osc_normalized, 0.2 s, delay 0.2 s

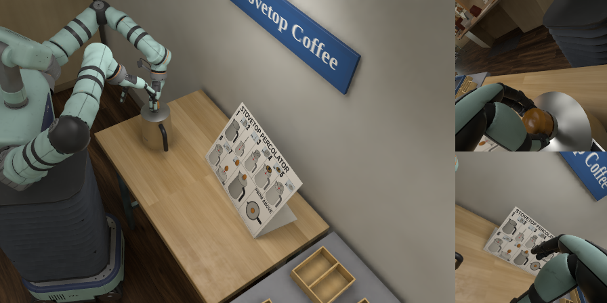R 405 -11 436, 0 0 -100, 100 0 0, 81, tips 13 -10 103, 18 89 104, 3 90 105. L 451 198 204, 2 14 -99, 18 97 14, 28, tips 12 -19 104, 19 -61 105, 4 -58 104. Base. Camera 491 -1012 1390, 14 62 -77, 99 -13 7

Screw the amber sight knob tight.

[-0.001, -0.002, 0.000, 0.000, 0.000, 0.000, -1.00, 0.000, 0.000, 0.000, 0.000, 0.000, 0.000, 0.000, 0.000, 0.000, -0.005, 0.001, -0.001, 0.003, -0.006, -0.283, 0.67, 0.000, 0.000, 0.000, 0.000, 0.000, 0.000, 0.000, 0.000, 0.000, 0.000, 0.000, 0.000]
